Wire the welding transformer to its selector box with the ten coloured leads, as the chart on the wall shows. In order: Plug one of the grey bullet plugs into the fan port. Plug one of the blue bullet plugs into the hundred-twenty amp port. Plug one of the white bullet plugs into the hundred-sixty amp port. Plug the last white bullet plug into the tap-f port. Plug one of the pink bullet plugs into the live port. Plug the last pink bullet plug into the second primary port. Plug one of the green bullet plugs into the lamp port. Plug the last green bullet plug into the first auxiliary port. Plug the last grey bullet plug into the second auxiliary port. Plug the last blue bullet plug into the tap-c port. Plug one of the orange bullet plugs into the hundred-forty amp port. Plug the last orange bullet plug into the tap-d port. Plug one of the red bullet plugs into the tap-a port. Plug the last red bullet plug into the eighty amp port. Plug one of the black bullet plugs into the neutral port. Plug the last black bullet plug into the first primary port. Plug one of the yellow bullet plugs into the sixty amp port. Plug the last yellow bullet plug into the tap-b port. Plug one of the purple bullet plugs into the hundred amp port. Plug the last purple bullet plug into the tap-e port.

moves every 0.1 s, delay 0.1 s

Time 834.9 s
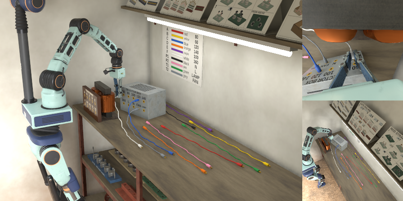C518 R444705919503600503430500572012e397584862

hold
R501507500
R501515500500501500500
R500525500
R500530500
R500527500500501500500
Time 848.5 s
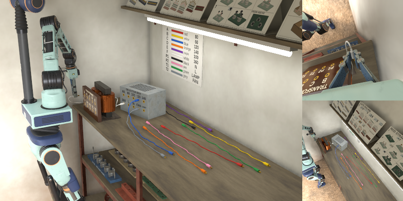C518 R368710931507600504458500591012e353581866

R520523467499497499500
R516517483
R512512494
R506506500
R503502501500500500500
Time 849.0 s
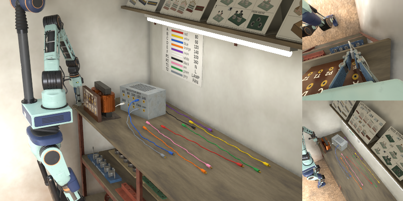C518 R377720920508600503454501589012e357580866

hold
hold
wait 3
R502500499500499500500
R505499498500498501500
R506499499500498501500
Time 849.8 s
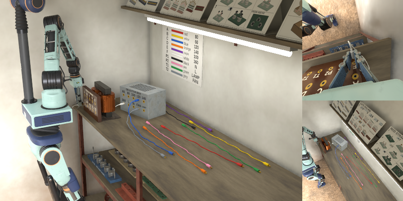C518 R377720920508600504453500588012e359580865

R505500501
R505500503
R505500503
hold
R502501501
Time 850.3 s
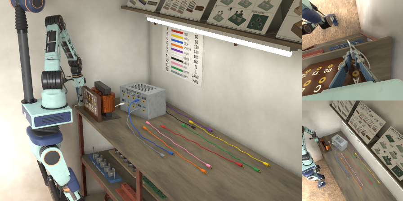C518 R380719921507600504452500588012e360580866

hold
hold
R505501503
R509501505
R512501506
R514501507
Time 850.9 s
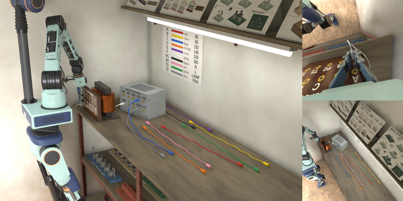C518 R381719921506600503452500588012e361581867

hold
hold
R504501502
R500501500
R500501500
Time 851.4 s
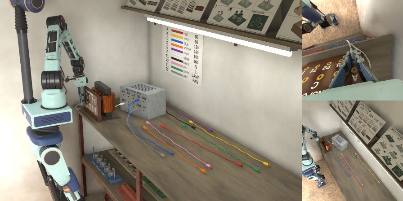C518 R382719922506600504452500588012e362581867

hold
hold
R500501500500500500512
hold
hold
hold
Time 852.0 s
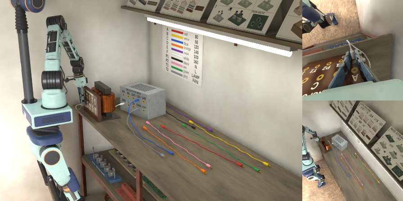C518 R382720922507600504452500588023e362581867

hold
hold
hold
Re511498498
Re519497497
R501500500e520498497
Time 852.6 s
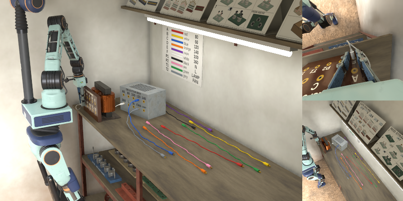C518 R382720922507600504452500588025e366580866

Re519499497
R499497499e515497496
R497492498e506494493
R494484494e499489486
R493473488500498500500e497482476
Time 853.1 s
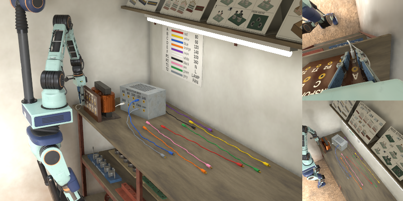C518 R381716921507600504452500588025e371578863

R497463480500495500500
R507459468500492500500
R515458461499490500500
R520458457499488501500
R522461455497486503500
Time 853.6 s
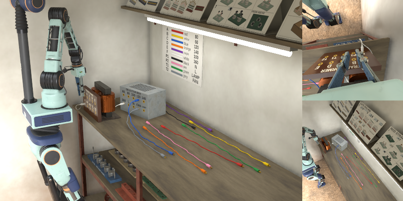C518 R386694904506600506439499579025e372564836

R526469453493486507500
R532476452491485509500
R537484453491483508500
R541491454492482505500
R546496456495482502500
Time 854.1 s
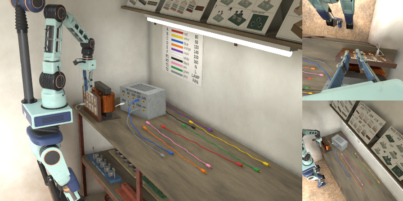C518 R404682879495600494418499557025e373560821

R551499461498481501500
R553501468500480500500
R558501477503479498500
R561501486507478496500
R564502493509478496500
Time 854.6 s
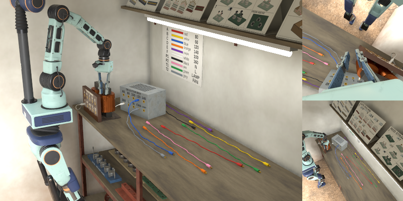C518 R434682864498600497403499522025e379561821

R565505499507478498500
R564511503504478499500
R559519506502479499500
R557527507501480499500
R553536509500480499500
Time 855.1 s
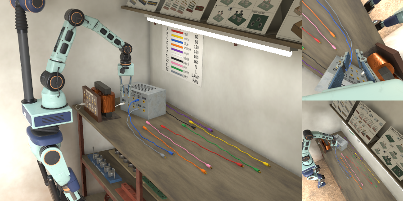C518 R467689865498600504402499483025e403570831

R547541510500482499500
R543545510500484498500
R537544509500486498500e537536515
R527541508500489499500e529532512
R517533506501493499500e520524508
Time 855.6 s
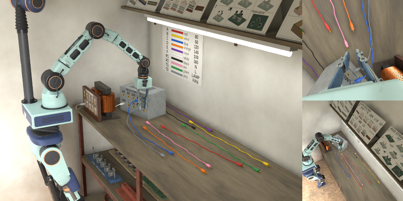C518 R488712870497600503410498456025e425589840

R508523503e511514504
R502513501500499498500
R500506501
hold
hold
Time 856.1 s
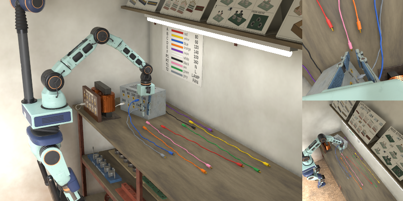C518 R490719871498600503412500453025e428594841

hold
R500500500
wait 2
R502503498
R504507495
R507513492500500501500
R509518490
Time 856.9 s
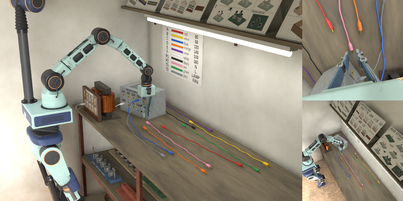C518 R492722869498600503412500453025e430596841

R507521491
R503520495
R501516499
R500511500
R500505500
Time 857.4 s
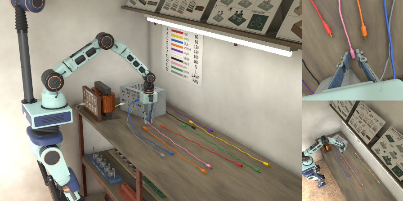C518 R494731867498600503412499453025e435601840

hold
hold
R499502500500500500476
hold
hold
hold
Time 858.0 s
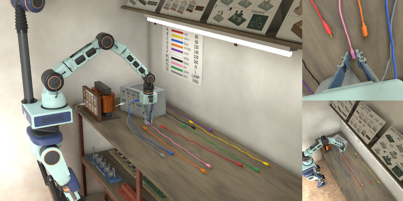C518 R494731867499600503412500453016e435602840

hold
hold
hold
hold
R500495500500501501500
R500487500500503501500
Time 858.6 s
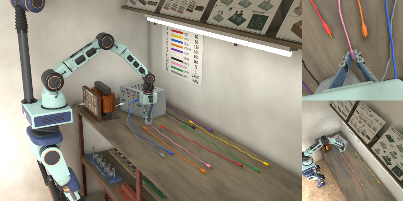C518 R494731867498600503412500453012e435601840

R499474501500505500500
R495464504500508500500
R488456512500514500500
R480454520500520500500
R472456528499524500500
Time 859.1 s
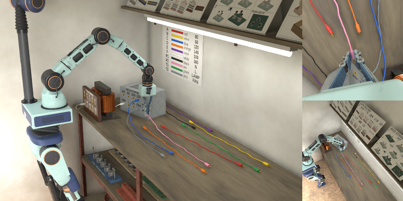C518 R490714870499600504405500470012e424589841

R467461532499526500500
R464468535500528501500
R463475536500530501500
R462483538500531501500e467490519
R462492538499531500500
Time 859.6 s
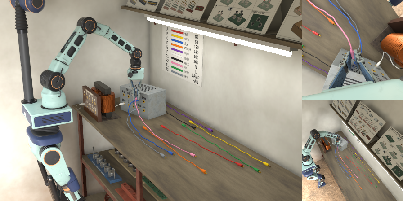C518 R471696888501600504402500522012e404579849

R463502538499531500500
R467512536500530500500
R475524530501524501500
R484532523501516501500
R493536515500510500500
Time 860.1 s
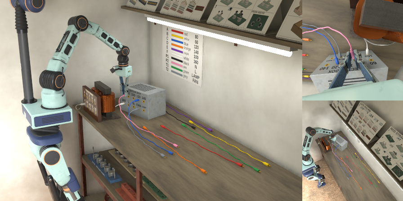C518 R453702906501600502425500567012e396583861

R498535509500505500500
R500526505501502500500
R501516502
R501507500
R501503500
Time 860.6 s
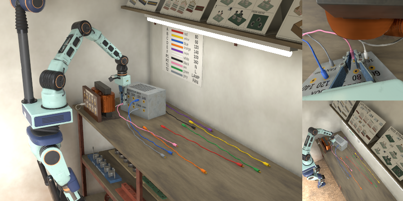C518 R452715910501600502430499572012e399589866

hold
hold
hold
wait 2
R500503501
R500507501500501499500
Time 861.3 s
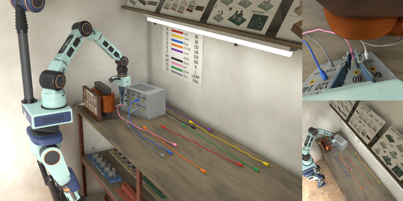C518 R453716910502600503430499572012e399589866

R501509501
R501508501
R502505502
R503501503
R504499504
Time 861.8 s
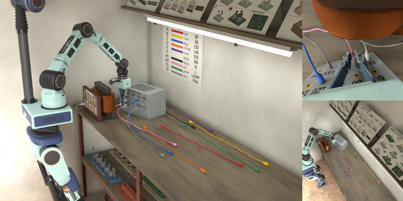C518 R453720911502600503431500572012e400591868

R504500504
R504500504
R504500504
hold
hold
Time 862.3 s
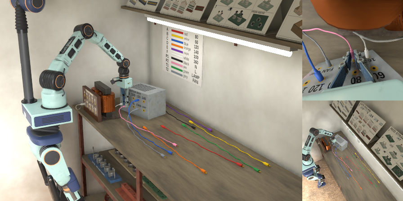C518 R455720913502600502431500572012e401593869

R504500504500500499500
R508500508
R511500510
R512500511
R511500511
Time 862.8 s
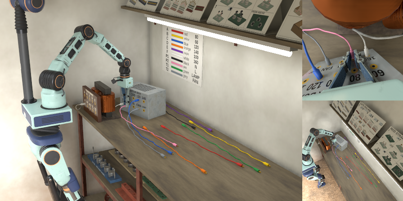C518 R457719914502600501431501572012e402596870

R507500507
R504500504
R500500501
R500500500
hold
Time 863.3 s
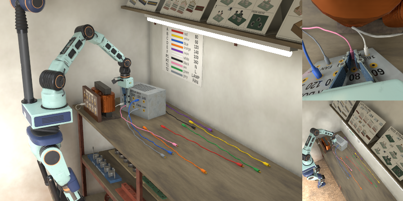C518 R457720915503600502431500572012e402594870

hold
R500500500500500500512
hold
hold
hold
hold
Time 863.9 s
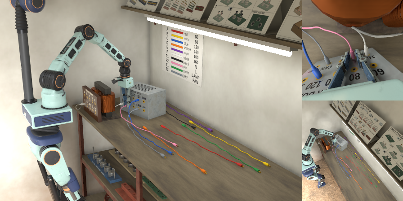C518 R457720915503600502431500572024e402594870

hold
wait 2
R500493500
R499485500
R498471499
R497460498e485480489
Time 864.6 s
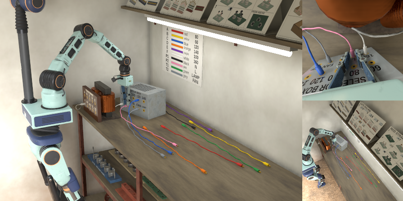C518 R457713914503600502431500572024e400591868

R494456494
R490459491
R491470491
R493483494500501500500
R496494496
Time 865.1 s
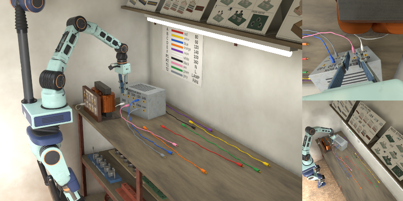C518 R453695911503600502431500573024e392580860

hold
hold
hold
B500499500
B500495500
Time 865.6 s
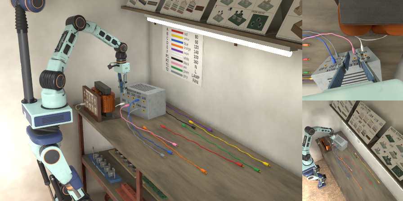C518 R452694910503600502431501573024e392580859

B500491500
B500486500
B500481500
B500477500
B500473500
